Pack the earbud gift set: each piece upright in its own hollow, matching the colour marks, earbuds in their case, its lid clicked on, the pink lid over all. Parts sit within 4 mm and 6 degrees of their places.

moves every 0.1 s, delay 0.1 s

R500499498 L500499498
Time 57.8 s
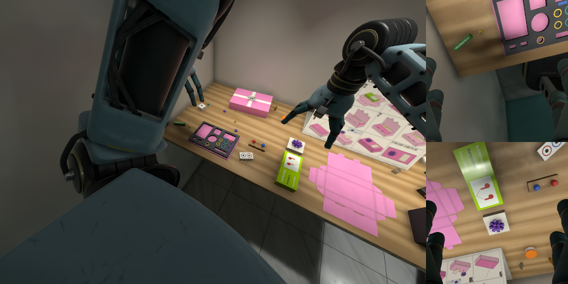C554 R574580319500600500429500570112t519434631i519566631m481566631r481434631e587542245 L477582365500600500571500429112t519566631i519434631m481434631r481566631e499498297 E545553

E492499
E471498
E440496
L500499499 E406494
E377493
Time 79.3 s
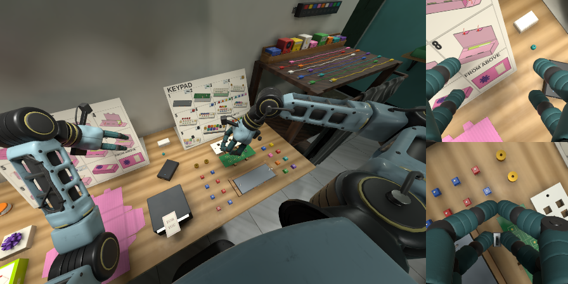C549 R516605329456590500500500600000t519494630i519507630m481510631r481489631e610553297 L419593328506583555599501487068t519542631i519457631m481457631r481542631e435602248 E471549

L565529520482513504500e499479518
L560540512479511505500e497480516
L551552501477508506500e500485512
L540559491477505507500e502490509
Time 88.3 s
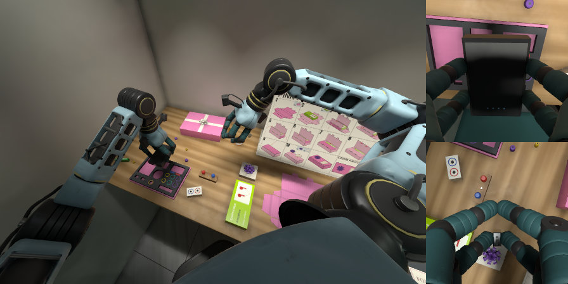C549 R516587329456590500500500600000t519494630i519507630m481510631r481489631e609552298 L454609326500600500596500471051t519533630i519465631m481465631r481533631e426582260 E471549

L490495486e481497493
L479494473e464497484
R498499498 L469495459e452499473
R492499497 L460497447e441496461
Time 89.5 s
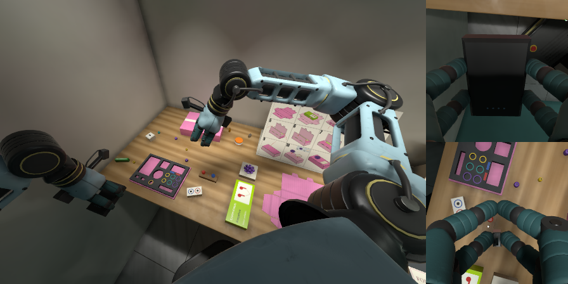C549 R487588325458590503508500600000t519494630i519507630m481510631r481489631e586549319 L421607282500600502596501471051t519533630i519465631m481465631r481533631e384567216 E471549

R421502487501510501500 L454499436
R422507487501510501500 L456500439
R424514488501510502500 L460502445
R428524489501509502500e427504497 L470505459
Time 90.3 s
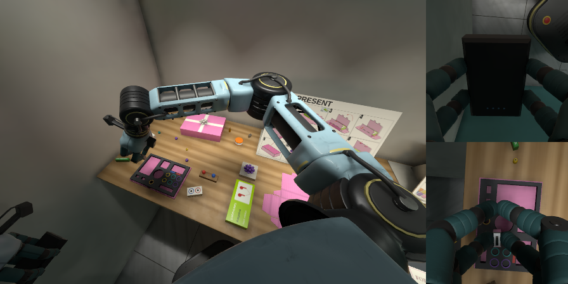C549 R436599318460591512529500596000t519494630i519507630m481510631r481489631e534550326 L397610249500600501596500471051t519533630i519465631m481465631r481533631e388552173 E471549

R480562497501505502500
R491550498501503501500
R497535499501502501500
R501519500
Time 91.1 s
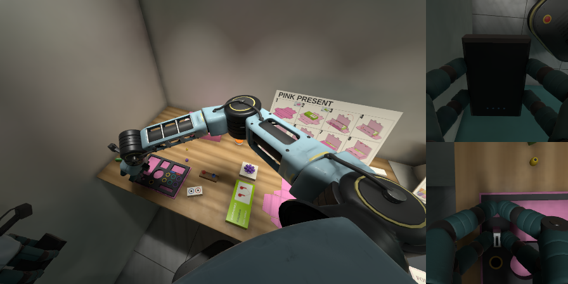C549 R427625317460590516536500593000t519494630i519507630m481510631r481489631e523561321 L397610249500600500596500471051t519533630i519465631m481465631r481533631e388552173 E471549

hold
hold
L503498500
R502499500
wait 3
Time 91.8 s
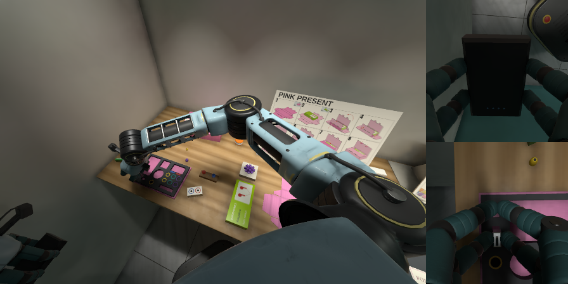C549 R427625317459590516536500593000t519494630i519507630m481510631r481489631e523561321 L398610249500600500596500471051t519533630i519465631m481465631r481533631e388552173 E471549

R501504499
R501509498500499500500 Lt500474493i500541484m500541484r500460484
R501512498
R501512499
R502510499
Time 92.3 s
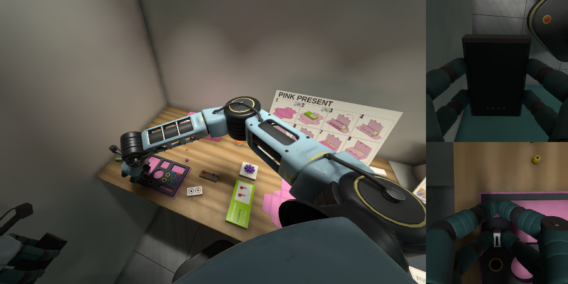C549 R426627316459590515535500594000t519494630i519507630m481510631r481489631e523563321 L398610249500600500596500471051t519533630i519466631m481465631r481533631e388552173 E471549

R502509499
R502507499
R501506500
hold
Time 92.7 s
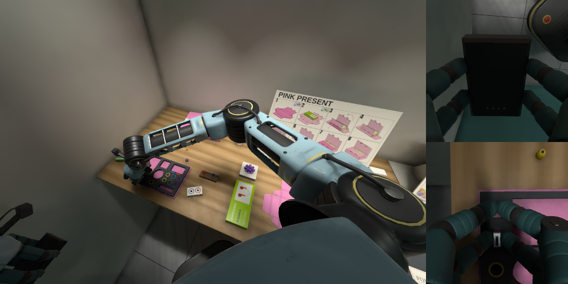C549 R427631316460590515535500594000t519494630i519507630m481510631r481489631e523564320 L398610249500600500596500471051t519533630i519466631m481465631r481533631e388552173 E471549

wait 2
Rt500501500i500498499m500495498r500506498
Rt500497500i500502500m500498499r500502499 L501499500
Rt500493501i500506501m500503500r500497500
Rt500492501i500507501m500504500r500496500
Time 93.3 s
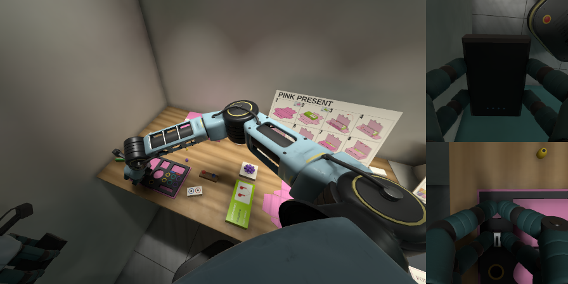C549 R426632316459590515535500594000t519493631i519508630m481511631r481489631e523565320 L398610249500600500596500471051t519533630i519466631m481465631r481533631e388552173 E471549

Rm500504500r500496500
Rt500497500m500504500r500496500
Rm500504500r500496500
hold
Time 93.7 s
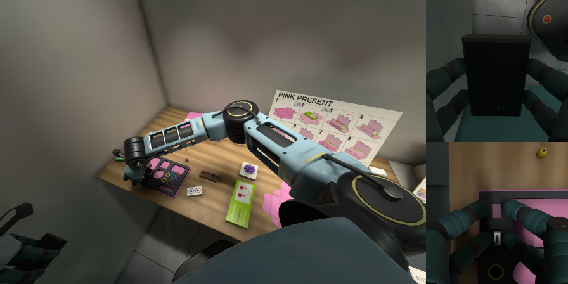C549 R427632316460590515535500594013t519485631i519514631m481513631r481487631e523565320 L398610249500600500596500471051t519533630i519466631m481465631r481533631e388552173 E471549

R501498500
R501495500
R507488502500501501500
R516480507500504501500m500499501r500501501
R532479516500511501500m500499500r500501500
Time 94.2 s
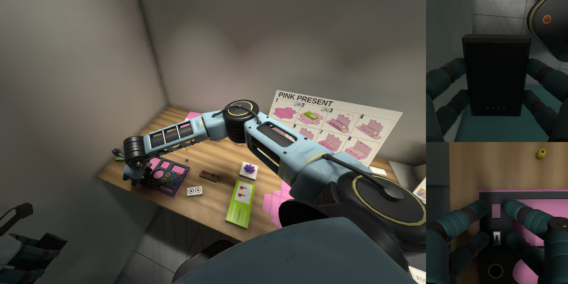C549 R427631316459590515535500594013t519485631i519514631m481516631r481484631e523564320 L398610249500600500596500471051t519533630i519466631m481465631r481533631e388552173 E471549

R550485526501518501500
R564493533501525501500m500499500r500501500
R571497537501530501500
R573499537501535501500
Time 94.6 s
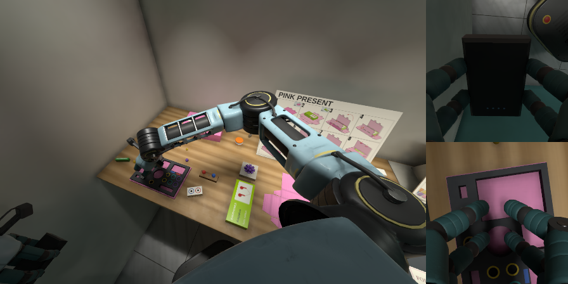C549 R441625324461589523551500586013t519485631i519515631m481515631r481485631e536560326 L398610249500600501596500471051t519533630i519466631m481465631r481533631e388552173 E471549

R574500537501538501500
R574500537502541501500
R573500536502542501500
R572500535503543500500e537499496
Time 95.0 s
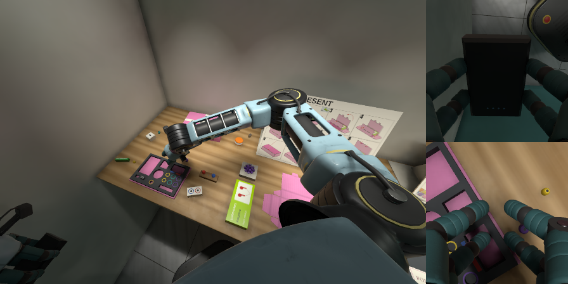C549 R462625336470588537579501562014t519485631i519515631m481515631r481485631e555560328 L397610249500600501596500471051t519533630i519466631m481465631r481533631e388552173 E471549

R571500534503543500500e532498495
R570500534503543499500e528496495
R570500533503544499500
R571499533503544499500
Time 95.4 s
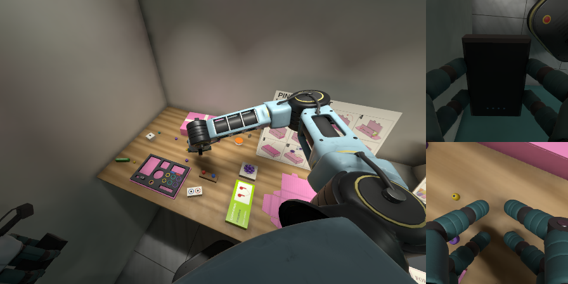C549 R490625350494587550599501510014t519485631i519515631m481515631r481485631e568560326 L397610249500600500596500471051t519533630i519466631m481465631r481533631e388552173 E471549

R572499533503544498500
R573500533502543498500
R573500533502541498500
R573500533502539498500
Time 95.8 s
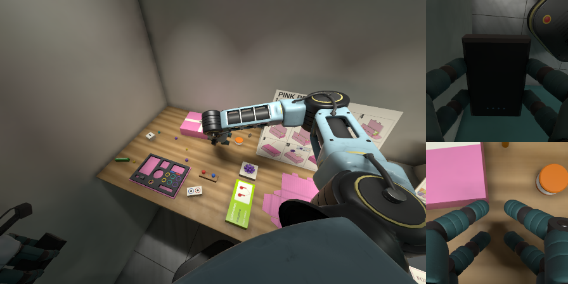C549 R514624362520585548592501460014t519485631i519515631m481515631r481485631e577559324 L397610249500600500596500471051t519533630i519466631m481465631r481533631e388552173 E471549

R573500533502537497500
R570500532502533497500
R566500530502527498500
R555501525502520498500e508497496
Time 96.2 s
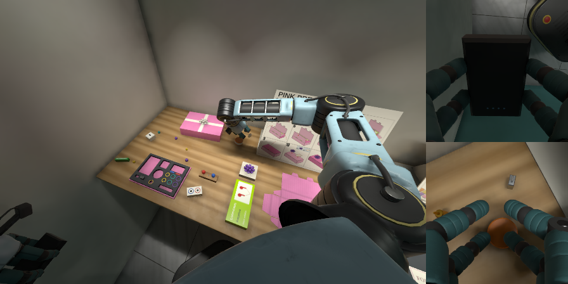C549 R539625373541584536566500425014t519485631i519515631m481515631r481485631e583559321 L397610249500600500596500471051t519533630i519466631m481465631r481533631e387552173 E471549

R540503518501514499500
R523504510501508499500
R511503504
hold
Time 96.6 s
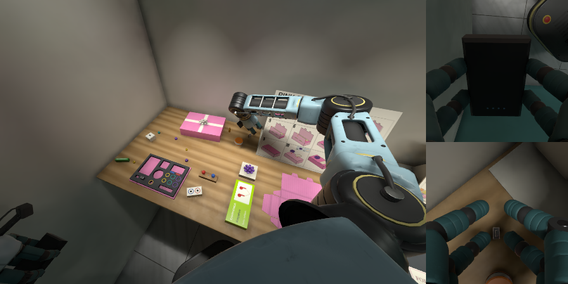C549 R553626380548583528551500414014t519485631i519515631m481515631r481485631e586559319 L397610249500600500596500471051t519533630i519466631m481465631r481533631e387552173 E471549

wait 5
R500500499
hold
hold
R499505499500499500500t500497500i500503500m500503500r500497500
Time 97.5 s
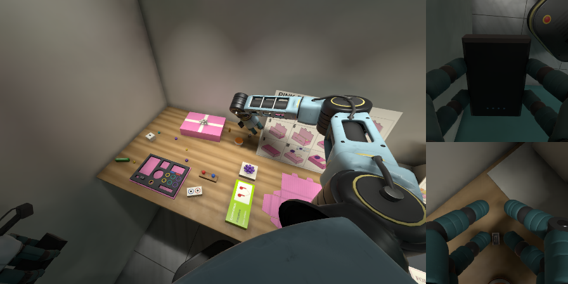C549 R555627381549583528549500413014t519485631i519515631m481515631r481485631e586559319 L397610249500600500596500471051t519533630i519466631m481465631r481533631e387552173 E471549

R498510500500497500500
R498516500
R499518500
R500516499500499500500
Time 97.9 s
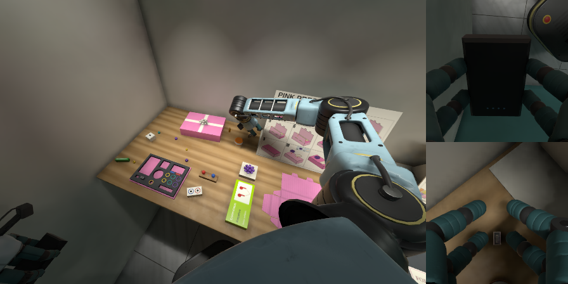C549 R555630381549583529551500414019t519482631i519517632m481517631r481483631e585560320 L397610249500600500596500471051t519533630i519466631m481465631r481533631e387552173 E471549

R501511499
hold
hold
R500500499
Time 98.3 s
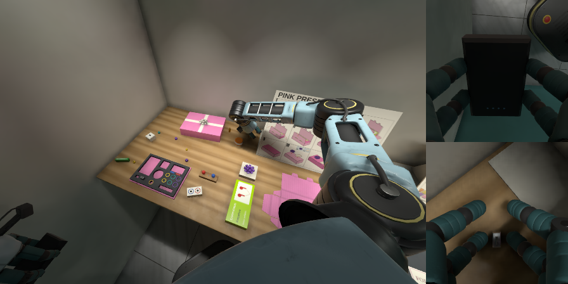C549 R555634381548582529552500414019t519482631i519517632m481518631r481482631e584562320 L397610249500600500596500471051t519533630i519466631m481465631r481533631e387552173 E471549

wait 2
Rt500505500i500494500m500494500r500505500
R500500499
Rt500505500i500494500r500505500
Rt500506500i500494500m500494500r500505500
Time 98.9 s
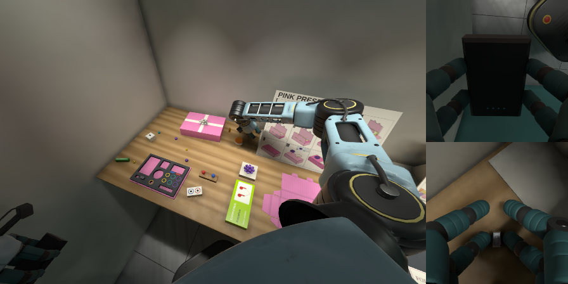C549 R554634381548583529552500414011t519486631i519513632m481513631r481486631e584562320 L397610249500600500596500471051t519533630i519466631m481465631r481533631e387552173 E471549

R501500500t500505500i500494500m500494500r500505500
Rt500506500i500494500m500494500r500506500
Rt500506499i500495499m500500499r500500499
Rt500502498i500496497m500494497r500506497
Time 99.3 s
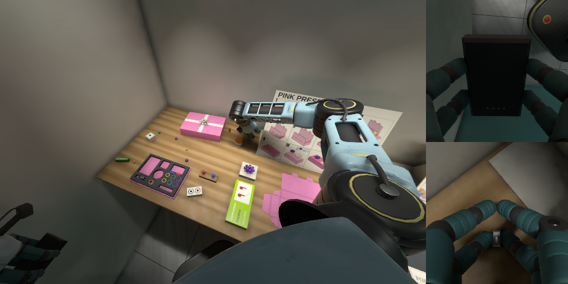C549 R554634381548583529552500415000t519492631i519507632m481510632r481488632e584562320 L397610249500600500596500471051t519533630i519466631m481465631r481533631e387552173 E471549

Rt500504497i500491495m500489495r500511495
R500498499t500501499i500496498m500493498r500507498
R499492498500499500500m500493498r500506498
R496484497500497500500
R483476491500492500500
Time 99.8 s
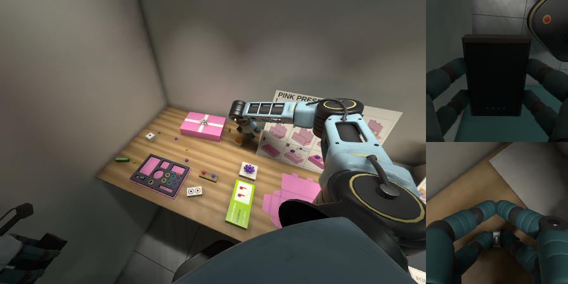C549 R554634381548583529552500415000t519493630i519506631m481510632r481489631e584562320 L397610249500600500596500471051t519533630i519466631m481465631r481533631e387552173 E471549

R467472484500487500500
R449475477500480500500
R437482472500475500500
R431490469500471500500
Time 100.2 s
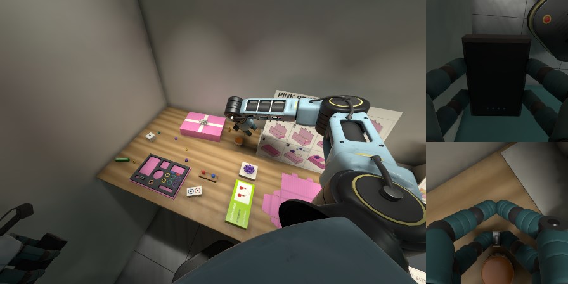C549 R545626377544583536563500423000t519493631i519506631m481510632r481489632e585560320 L397610249500600500596500471051t519533630i519466631m481465631r481533631e387552173 E471549

R428495468500468500500e477498511
R428498467499465500500
R427499467499463500500
R427499467499461500500
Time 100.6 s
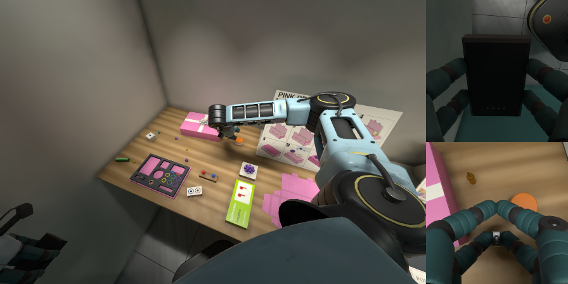C549 R520623366528582549587500451000t519493631i519506631m481510632r481489632e578559323 L397610249500600500596500471051t519533630i519466631m481465631r481533631e387552173 E471549

R427500467500459501500
R427500466500458501500
R427500466500458501500e468500506
R427500465500458501500e468497506
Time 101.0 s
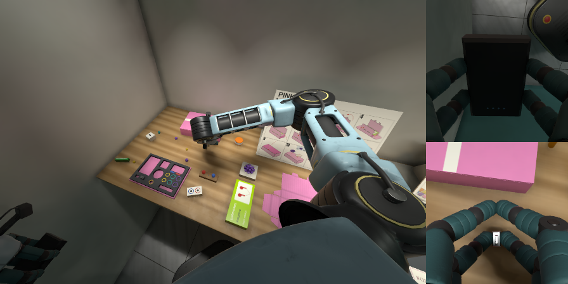C549 R495622355503582557600499495000t519493631i519506631m481510632r481489632e568560326 L397610249500600500596500471051t519533630i519466631m481465631r481533631e388552173 E471549

R427500465500458501500
R428500465499458501500
R428499465499459501500
R428499465499461501500
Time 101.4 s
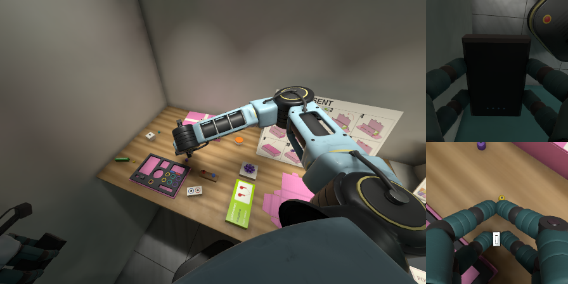C549 R469622343476583551590499543000t519493631i519506631m481510632r481489632e555559328 L397609249500600500596500471051t519533630i519466631m481465631r481533631e388552173 E471549

R428500465500463501500
R428499465500466502500
R429500465500469502500e451501489 Lt500475494r500460483
R434504467500473502500
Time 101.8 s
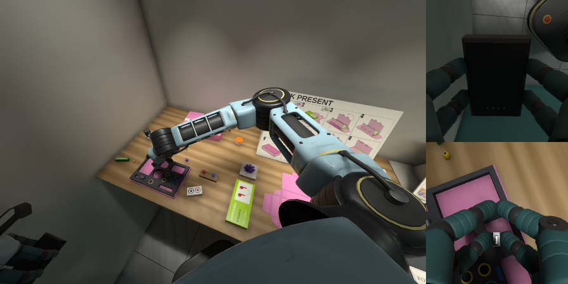C549 R443622331457583536563499578000t519493631i519506631m481510632r481489632e540559327 L397609249500600500596500471051t519533630i519466631m481465631r481533631e388552173 E471549

R441508471500478502500
R458512479500484501500
R475513487500490501500
R489509494
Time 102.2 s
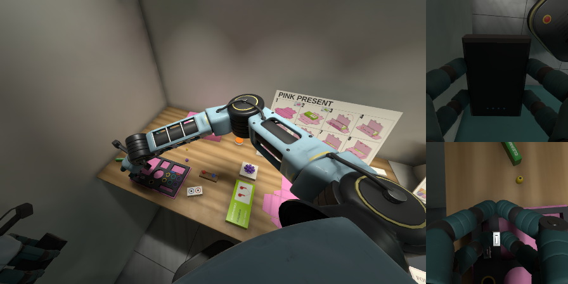C549 R423625321449583522540499592000t519493631i519506631m481510632r481489632e524562321 L398610249500600500596500471051t519533630i519466631m481465631r481533631e388552173 E471549

hold
R500501499500499501500
hold
hold
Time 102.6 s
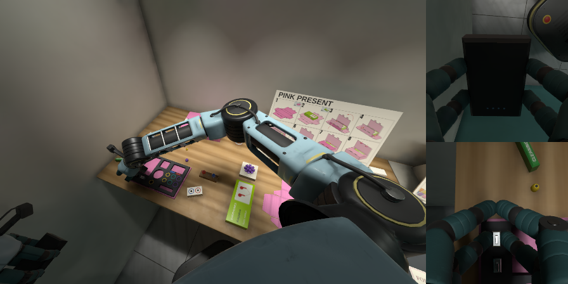C549 R419628319448583520535500594000t519493631i519506631m481510632r481489632e522563320 L398610249500600500596500471051t519533630i519466631m481465631r481533631e388552173 E471549

hold
R502501499
R503502499500501500500
R503503499
R503503500
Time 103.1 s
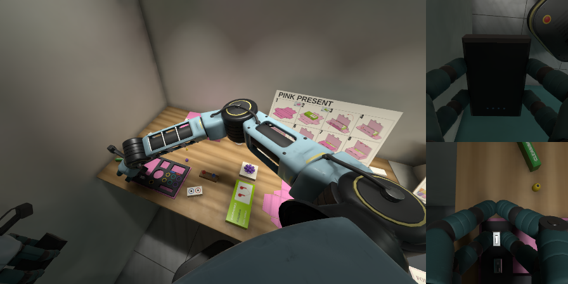C549 R420628319447583520535500594000t519493631i519506631m481510632r481489632e522564320 L398610249500600500596500471051t519533630i519466631m481465631r481533631e388552173 E471549

R502505500
R502506500
R501507500
R501506499
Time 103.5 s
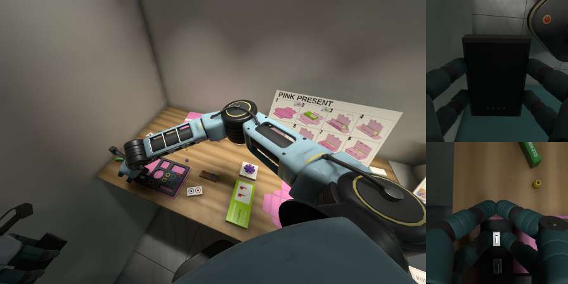C549 R420630319448583520536500593000t519493631i519506631m481510632r481489632e522564320 L398610249500600500596500471051t519533630i519466631m481465631r481533631e388552173 E471549

R501504499
hold
hold
Rt500501500i500498499m500495498r500505498
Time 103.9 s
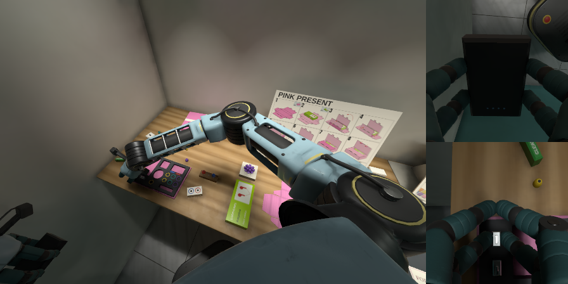C549 R420631319448583521536499593000t519493631i519506631m481510632r481489631e522565320 L398610249500600500596500471051t519533630i519466631m481465631r481533631e388552173 E471549

Rt500498500i500502500m500499499r500502499
Rt500494500i500507500m500503499r500498499
Rt500493500i500508500m500505499r500496499
Rm500505500r500496500
Rm500505500
R502499499m500505501r500496501
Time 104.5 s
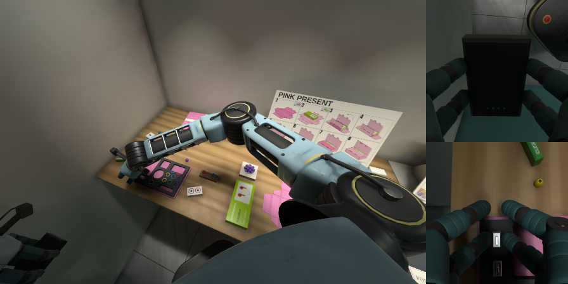C549 R420632319448583521536500593011t519486631i519513631m481512630r481487630e522565320 L398610249500600500596500471051t519533630i519466631m481465631r481533631e388552173 E471549

R502495499m500505501
R504485500
R508471500499500499500m500501501
R522462502499500497500m500499500r500501500
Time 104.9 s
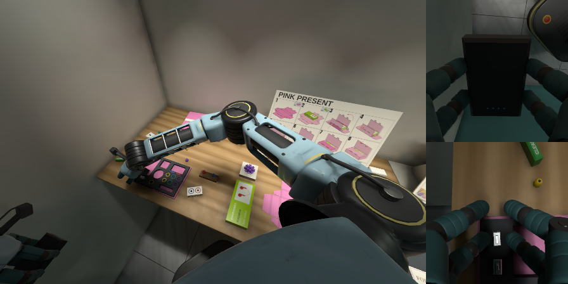C549 R420630319448583520536500593013t519485631i519514631m481517631r481484631e522564320 L398610249500600500596500471051t519533630i519466631m481465631r481533631e388552173 E471549

R542462503498500495500m500498500
R560469505497500493500
R571479506496500492500
R576487506496500490500
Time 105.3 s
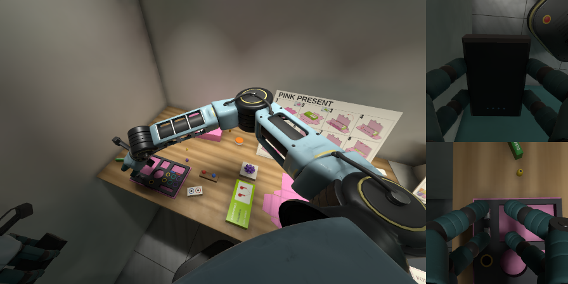C549 R432618320451585519536499593013t519485631i519514631m481516631r481485631e533557325 L398610249500600501596500471051t519533630i519466631m481465631r481533631e388552173 E471549

R577494506495500489500
R578497506495500488500e558488502 Le499501502
R578499506495500487500
R578499506495500487500
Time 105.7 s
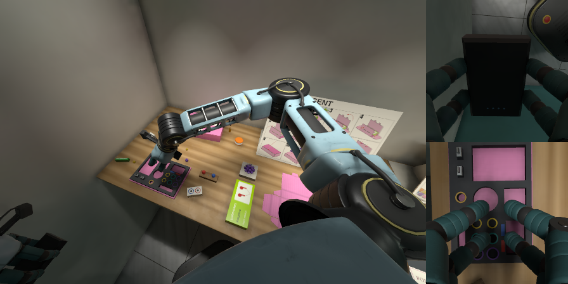C549 R457615322461591515536500593013t519485631i519514631m481515631r481485631e553553328 L397610249500600501596500471051t519533630i519466631m481465631r481533631e388552173 E471549

R578500506494500486500
R578500506494500486500
R577500505494500486500
R577500505495500487500
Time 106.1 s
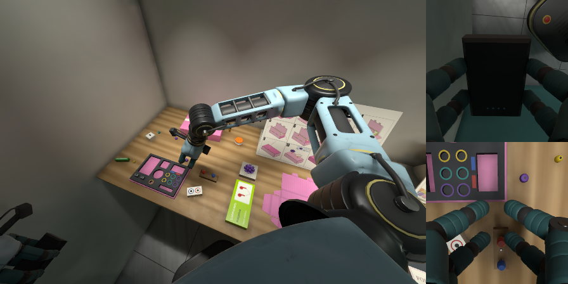C549 R484615325474596510536500593013t519485631i519514631m481515631r481485631e573551325 L397610249500600501596500471051t519533630i519466631m481465631r481533631e388552173 E471549

R577500505495500488500
R578500506495500488500
R578500506496500489500
R575500505496500490500
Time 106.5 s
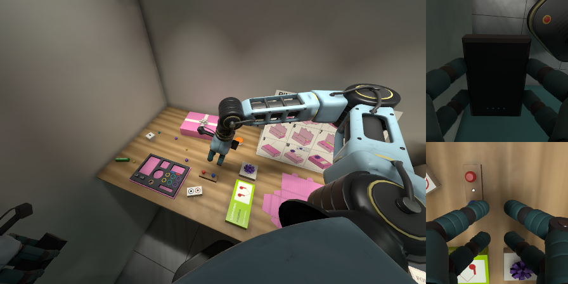C549 R510615327487599505536500593013t519485631i519514631m481515631r481485631e593552316 L397610249500600500596500471051t519533630i519466631m481465631r481533631e387552173 E471549

R570500505497500491500
R559500504497500493500
R543500503498500495500
R527500501
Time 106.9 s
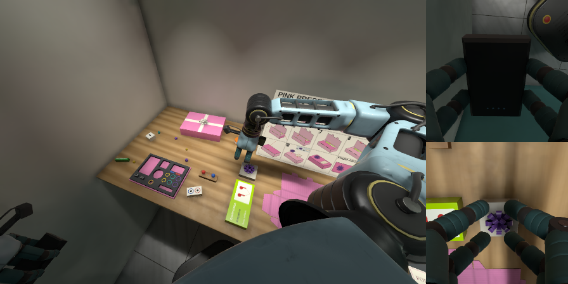C549 R534615329497600501535500594013t519485631i519514631m481515631r481485631e607554302 L397610249500600500596500471051t519533630i519466631m481465631r481533631e387552173 E471549

hold
hold
hold
hold
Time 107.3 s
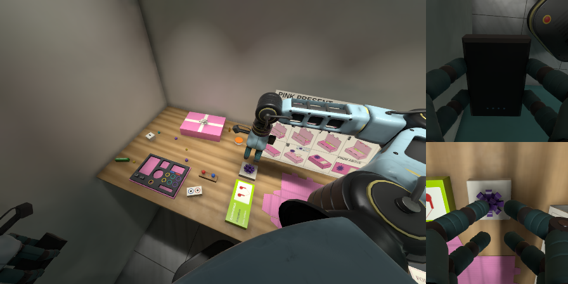C549 R541615330499600500535501594013t519485631i519514631m481515631r481485631e610554297 L397610249500600500596500471051t519533630i519466631m481465631r481533631e387552173 E471549

L504499506
L508499515
L514499532
L520499547500501500500
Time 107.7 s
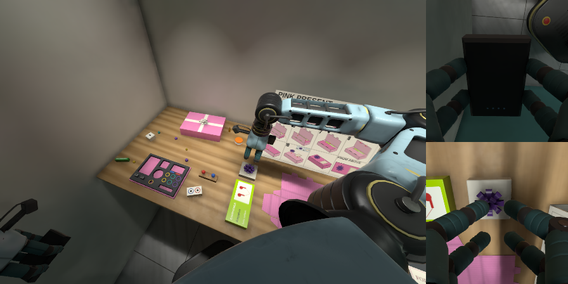C549 R541615330499600500535500593013t519485631i519514631m481515631r481485631e610554297 L399610253500600500596500471051t519533630i519466631m481465631r481533631e386554176 E471549

L527499560
L531499567
L533499571501501501500
L533499572501502501500
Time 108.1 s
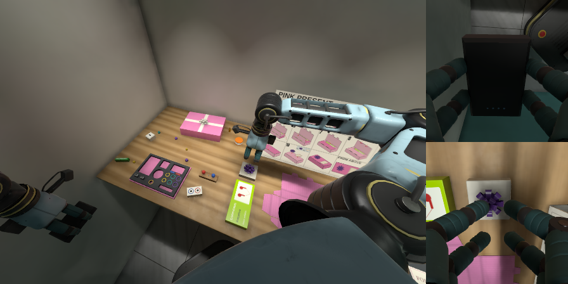C549 R541615329499600500535500593013t519485631i519514631m481515631r481485631e610554297 L407610273501600499595499470051t519533630i519466631m481465631r481533631e382564198 E471549

L533500572
L533501572501502500500e526505575
L533504571501502500500
L532507571502502501500
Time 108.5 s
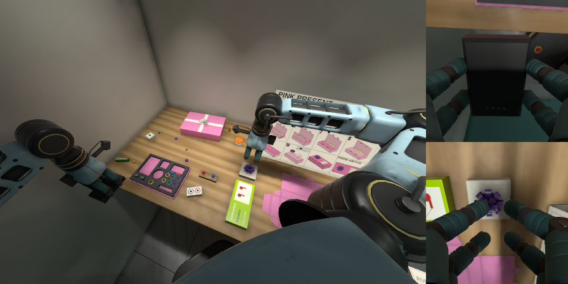C549 R541615329499600500535500593013t519485631i519514631m481515631r481485631e610554297 L418611298500600499595499468051t519533630i519466631m481465631r481533631e388570226 E471549

L531515569502502501500
L529523566
L524534555502502500500
L518541542
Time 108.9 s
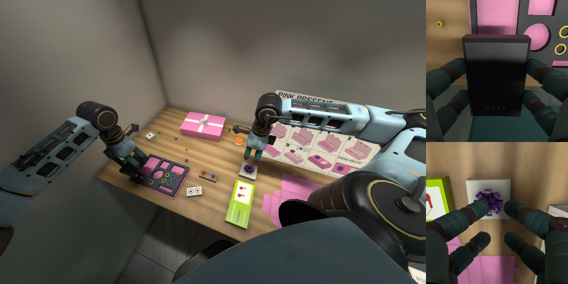C549 R541615329499600500535500593013t519485631i519514631m481515631r481485631e610554297 L428617322500600498594499466051t519533630i519466631m481465631r481533631e402570248 E471549

L511538525
L505530512
L501517504
hold
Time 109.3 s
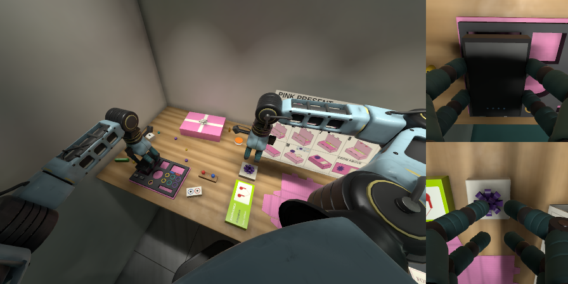C549 R541615329499600500535500593013t519485631i519514631m481515631r481485631e610554296 L432629331500600499594499465051t519533630i519466631m481465631r481533631e414573257 E471549

hold
hold
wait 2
L499499498
L498499497
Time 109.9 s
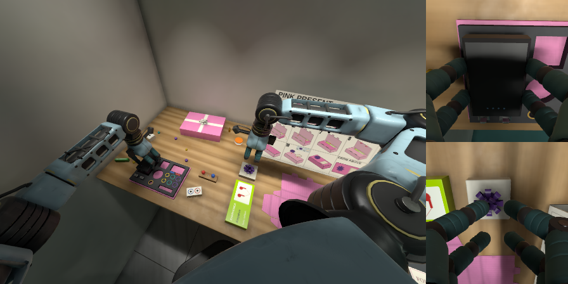C549 R541615329499600500536501593013t519485631i519514631m481515631r481485631e610554296 L432630332500600500594500465051t519533630i519466631m481465631r481533631e414574257 E471549

hold
hold
L499499498
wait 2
L499500498
